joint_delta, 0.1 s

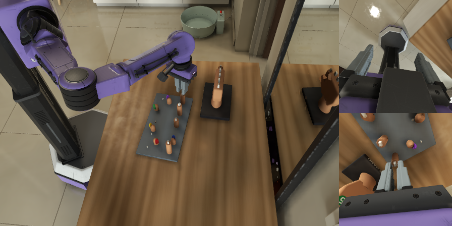R joints 122 82 51 104 62 98 138, 453 -443 932, 0 0 -100, -53 85 0, 13. L joints 152 14 58 90 1 -104 88, 423 26 1209, 0 0 -100, 0 -100 0, 94. Torso joints 754. Base. Camera 179 -1066 1716, 19 56 -81, 91 -40 -6

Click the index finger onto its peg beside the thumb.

R488499492497510472463500 B500500500
